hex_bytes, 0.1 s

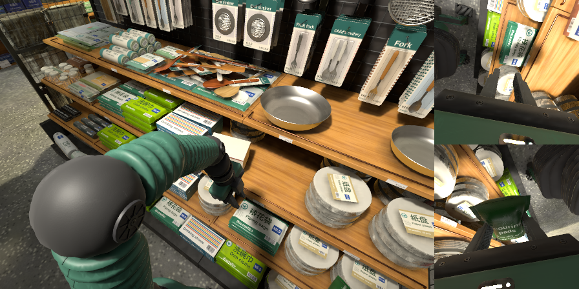R 358 702 90, -39 80 46, -76 0 -65, 57. L 67 606 357, 33 94 6, 51 -23 83, 30. Base. Head 34 45. Camera 1384, 0 71 71, 100 0 0

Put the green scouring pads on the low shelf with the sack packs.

8008008008008008007E081F7758538297D57EABB0800800800800800
